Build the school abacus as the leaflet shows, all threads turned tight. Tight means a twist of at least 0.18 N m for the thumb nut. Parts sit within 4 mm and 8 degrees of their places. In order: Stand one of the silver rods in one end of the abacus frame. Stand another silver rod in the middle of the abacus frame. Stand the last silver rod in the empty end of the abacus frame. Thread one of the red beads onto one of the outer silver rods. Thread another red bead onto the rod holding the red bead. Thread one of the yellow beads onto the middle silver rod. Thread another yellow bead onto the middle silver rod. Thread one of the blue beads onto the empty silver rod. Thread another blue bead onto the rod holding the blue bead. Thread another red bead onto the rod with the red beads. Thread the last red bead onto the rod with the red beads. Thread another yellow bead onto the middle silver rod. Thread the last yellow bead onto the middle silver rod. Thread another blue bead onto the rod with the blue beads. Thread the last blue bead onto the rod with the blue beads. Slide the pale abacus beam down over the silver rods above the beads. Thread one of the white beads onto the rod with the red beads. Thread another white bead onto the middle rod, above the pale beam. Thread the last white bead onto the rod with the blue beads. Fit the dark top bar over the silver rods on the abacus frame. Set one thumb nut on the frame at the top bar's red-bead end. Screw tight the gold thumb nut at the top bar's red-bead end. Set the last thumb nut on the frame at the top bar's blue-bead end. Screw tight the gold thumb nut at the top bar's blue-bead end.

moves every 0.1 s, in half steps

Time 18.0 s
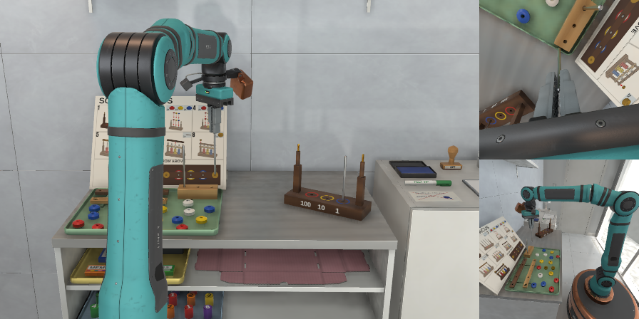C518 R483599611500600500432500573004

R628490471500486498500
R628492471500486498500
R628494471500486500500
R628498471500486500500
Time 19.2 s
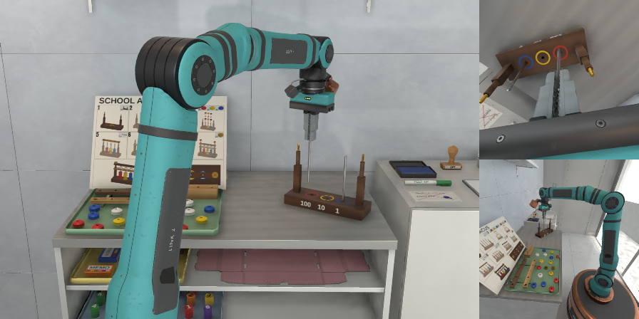C518 R549601598500600500416500554004

R580546491
R550544496
R523530499499498498500
hold
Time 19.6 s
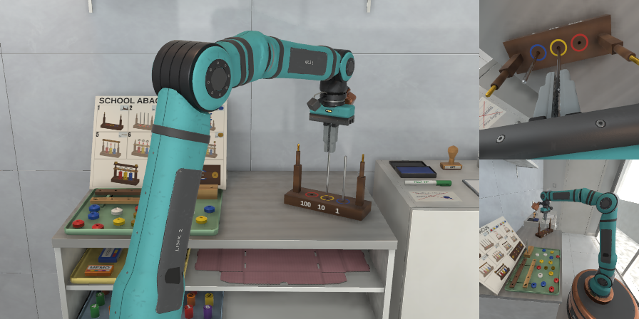C518 R560609597499600500414500551005

R500502498
hold
hold
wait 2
R494496499
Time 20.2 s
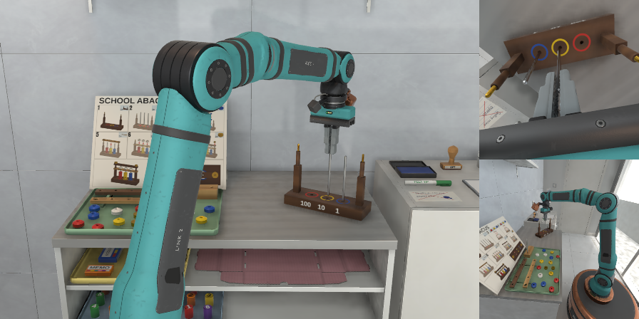C518 R561610597500600499414500550005

hold
hold
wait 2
R498500501
R498506501
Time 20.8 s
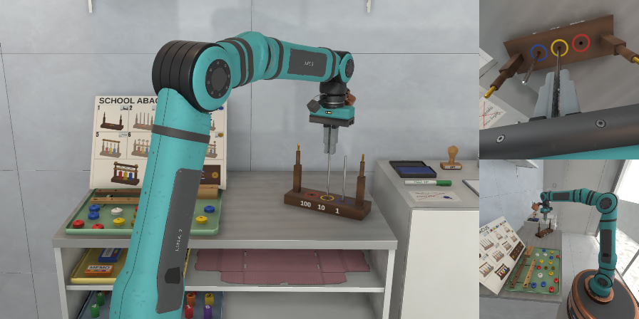C518 R560610597500600500414500551005

R498510501
R498514500
R498520500
R496526499
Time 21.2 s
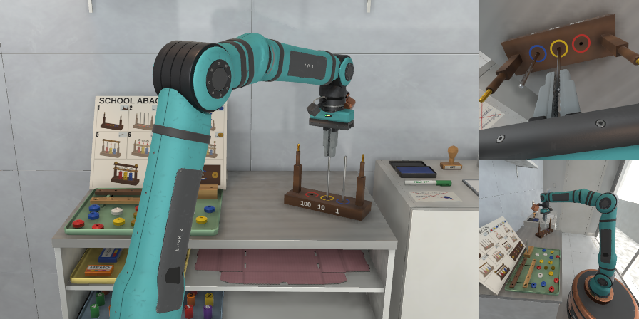C518 R560612597500600499414500551005

R496526499
R499522498
R499512498502500500500
hold
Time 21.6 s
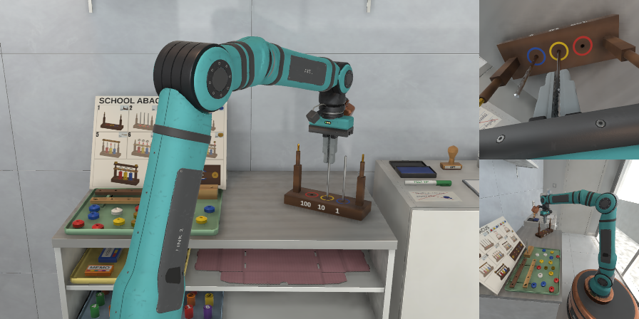C518 R560617597500600500414500550005

hold
hold
R498498500500500500515
hold
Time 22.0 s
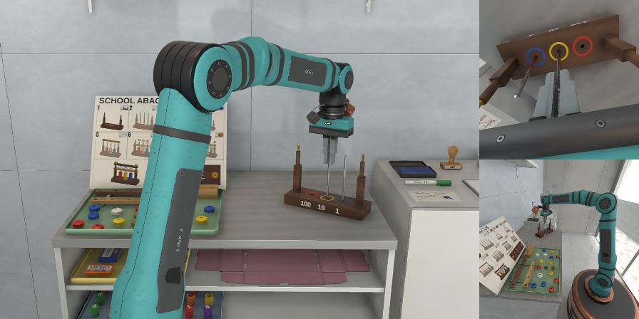C518 R560617597500600500414500551005

hold
hold
R496492499
R496474499
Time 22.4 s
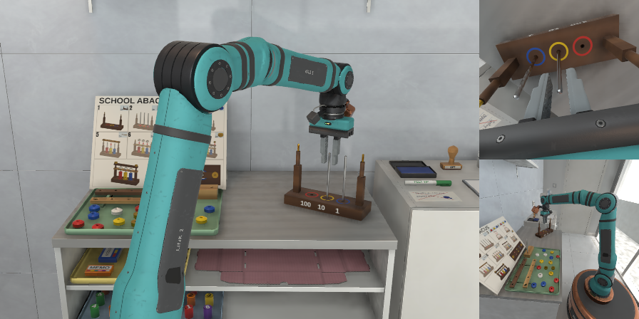C518 R560617597500600500414500551020

R496448499
R496416499500502500500
R492396500500506500500
R477400503500508500500
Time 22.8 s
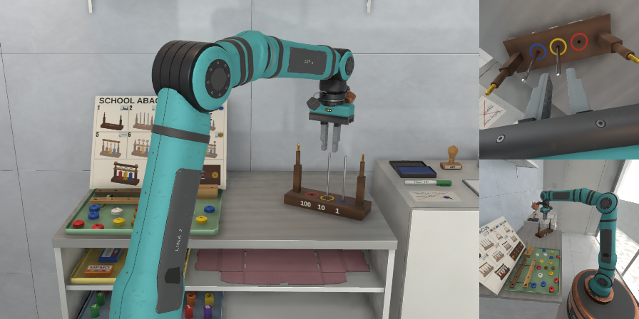C518 R560606597500600500414500552020

R456420504500508498500
R423450510500510498500
R395474516500512500500
R374492519500512500500
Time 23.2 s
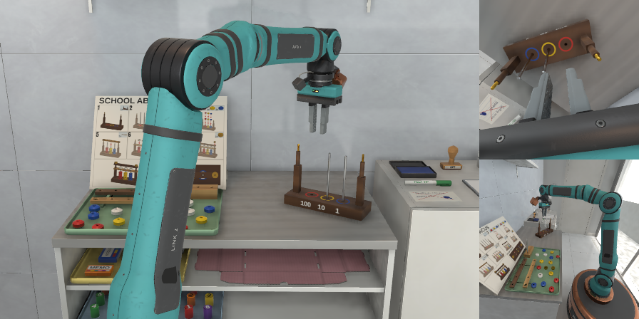C518 R549595599500600500418500557020

R365502521500514500500
R359504520500514500500
R359508522500514502503
R359508522500514502500
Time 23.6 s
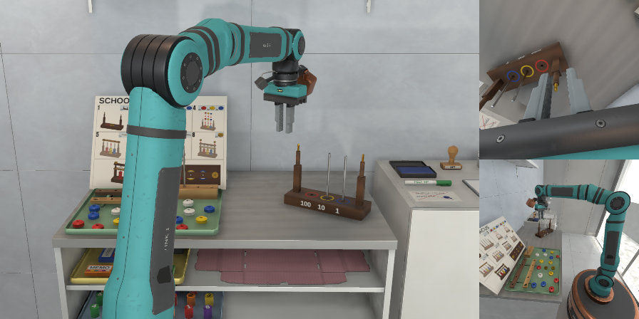C518 R526596602501600500422501563023

R361508522500514500500
R361506520502514500500
R361504520502514500500
R361506520501514502500
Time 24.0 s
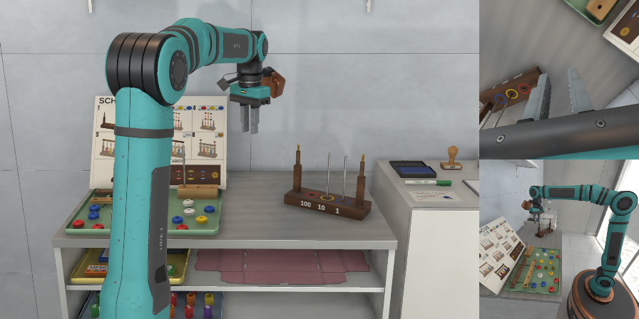C518 R502598606501600500428501569023

R361508522500514502500
R361508522500514502500
R361508520500514500500
R363512521500514500500
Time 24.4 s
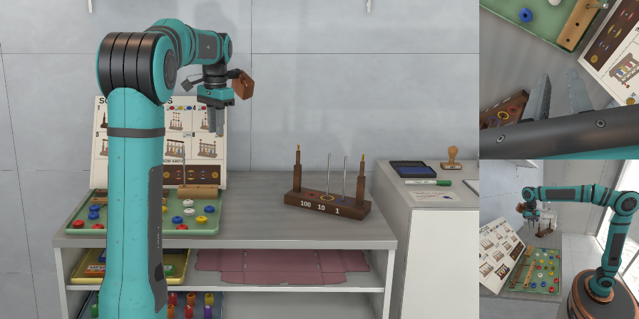C518 R479600610501600500434501575023

R370516518501512502500
R393522515501508502500
R423522510
R457514506
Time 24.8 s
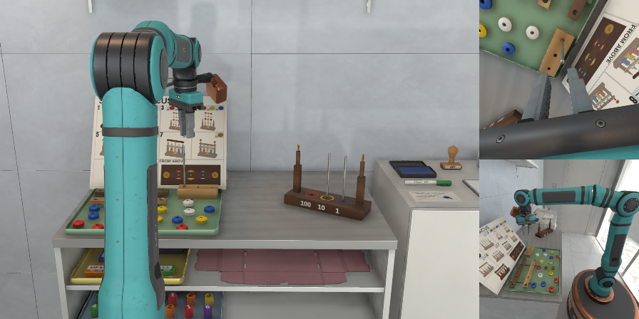C518 R459603613501600500438500579023

R481506502
hold
hold
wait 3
R505498497
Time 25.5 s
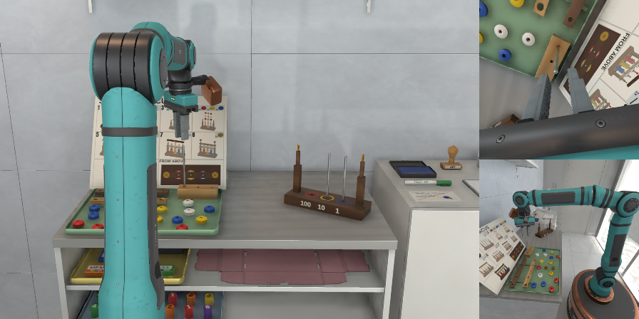C518 R457604614500600500438500579023

hold
hold
hold
hold
R500512498
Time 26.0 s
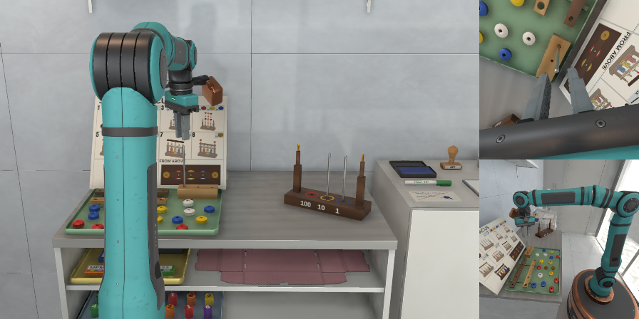C518 R457604614500600500438500579023

R501528496
R501544496
R502550499
R502546499
